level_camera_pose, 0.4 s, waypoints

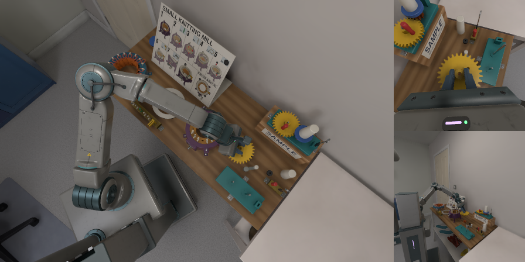R 159 774 141, 54 82 -17, -31 1 -95, 22. Base. Camera 937, -2 96 27, 100 2 0
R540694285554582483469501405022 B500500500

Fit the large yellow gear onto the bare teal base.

R536696267544582464436500423000
